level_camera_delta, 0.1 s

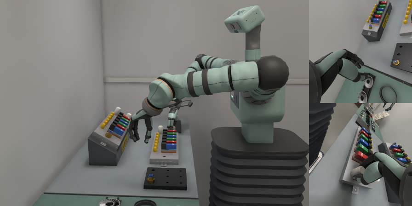R 97 498 1537, 1 100 1, -42 2 -91, 18, tips 12 24 104, 14 56 105, 3 54 105. L -44 331 925, 0 100 0, 83 0 -56, 25, tips 13 -21 105, 18 -58 105, 3 -58 105. Base. Camera 549, 0 22 97, 100 0 0

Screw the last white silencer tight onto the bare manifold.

R501500500499535500485t504527489i503480493m501490496 L499500501500500500501t500500499i500500500m500499500 B500500500
